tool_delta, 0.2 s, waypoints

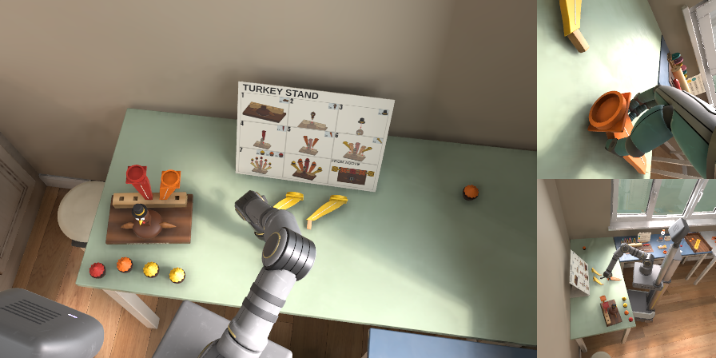R 2 1449 462, -13 97 -22, 92 4 -39, 38, tips 13 13 104, 18 64 105, 4 64 105. Base. Camera 1474, -2 90 43, 100 2 0

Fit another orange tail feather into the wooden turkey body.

R486498446500501500486t501515497i500489498m500495498 B499500500
